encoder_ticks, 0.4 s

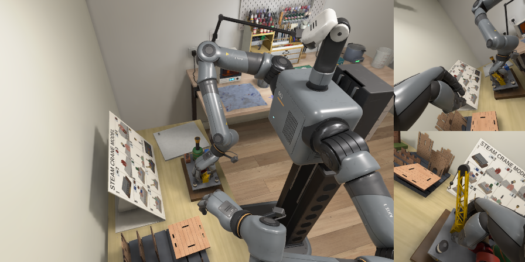R joints 99 39 -114 121 -143 58 -57, 417 -8 80, 1 10 -100, 99 12 2, 20, tips 17 27 123, 25 65 124, 6 64 123, -14 43 57. L joints -19 67 20 115 -62 59 127, 433 263 298, 20 -36 -91, -54 74 -41, 4, tips 17 -36 124, 24 -57 124, 6 -56 125, -13 -57 121. Torso joints 700. Base. Camera 525 620 948, -9 -73 -68, -99 13 -1
3178,2488,748,3424,416,2709,1403,20,17,27,123,25,65,124,6,64,123,-14,43,57,1837,2807,2272,3356,1348,2715,3488,4,17,-36,124,24,-57,124,6,-56,125,-13,-57,121,700,0,0,2048

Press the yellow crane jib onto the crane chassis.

3167,2478,744,3412,414,2705,1402,6,18,41,120,24,58,123,6,59,122,-13,43,57,1845,2811,2265,3349,1350,2716,3489,11,17,-31,124,25,-63,124,6,-62,125,-13,-63,121,698,0,0,2048
